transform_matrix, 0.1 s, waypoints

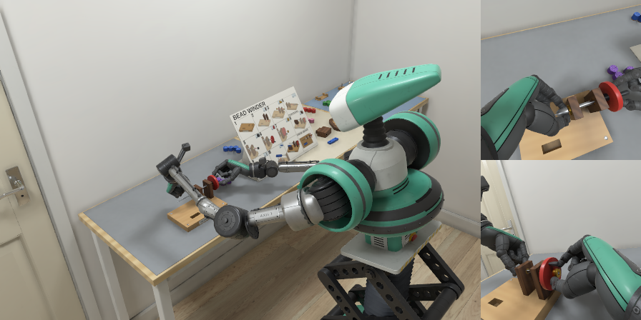R 656 128 880, 23 89 -40, 87 0 49, 11, tips 15 28 124, 15 65 126, 6 44 74, -9 40 66, -21 39 59. L 657 248 878, -30 -50 -81, -94 0 34, 3, tips 15 -34 124, 16 -58 126, 7 -45 63, -10 -43 55, -22 -42 51. Base. Camera -469 1009 1773, 65 -58 -50, -69 -72 -6
right matrix: -0.436 0.871 0.229 0.656 0.461 -0.002 0.887 0.128 0.773 0.492 -0.401 0.880; gripper: 0.011; thumb: 0.015 0.028 0.124; index: 0.015 0.065 0.126; middle: 0.006 0.044 0.074; ring: -0.009 0.040 0.066; little: -0.021 0.039 0.059
left matrix: 0.168 -0.940 -0.296 0.657 -0.866 0.003 -0.500 0.248 0.471 0.341 -0.814 0.878; gripper: 0.003; thumb: 0.015 -0.034 0.124; index: 0.016 -0.058 0.126; middle: 0.007 -0.045 0.063; ring: -0.010 -0.043 0.055; little: -0.022 -0.042 0.051
base: 0.000 0.000 0.000

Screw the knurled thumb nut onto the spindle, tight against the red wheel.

right matrix: -0.446 0.863 0.239 0.656 0.457 -0.010 0.890 0.129 0.770 0.506 -0.389 0.881; gripper: 0.009; thumb: 0.016 0.032 0.124; index: 0.016 0.061 0.125; middle: 0.006 0.044 0.075; little: -0.021 0.039 0.060
left matrix: 0.164 -0.943 -0.290 0.657 -0.868 0.002 -0.496 0.248 0.468 0.333 -0.818 0.878; gripper: 0.000; thumb: 0.017 -0.054 0.116; index: 0.020 -0.036 0.117; little: -0.021 -0.042 0.051
